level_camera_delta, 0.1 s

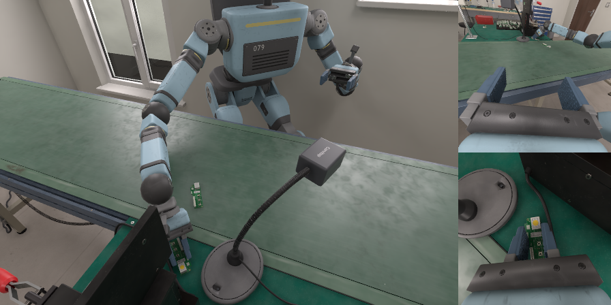R -126 574 281, 31 74 -60, -89 0 -46, 26. L 414 404 892, -65 9 -75, -75 8 66, 94. Camera 594, -1 65 76, 100 1 0

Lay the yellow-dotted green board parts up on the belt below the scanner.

R500496500500500500494 L500500500
